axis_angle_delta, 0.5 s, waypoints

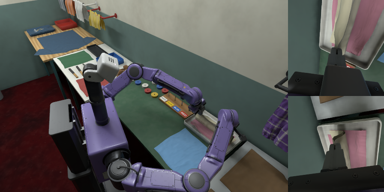R 685 -192 92, 46 13 -88, -85 -24 -47, 2. L 628 8 90, 45 13 -88, -85 -24 -47, 2. Base. Camera 47 -633 887, 25 73 -63, 94 -35 -3

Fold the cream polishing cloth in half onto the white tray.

right position: -3.0 -0.9 -4.0; rotation: 0.27 0.96 0.07 0.2; gripper: 0.2
left position: -3.0 -0.8 -4.0; rotation: -0.33 0.92 -0.19 0.1; gripper: 0.1
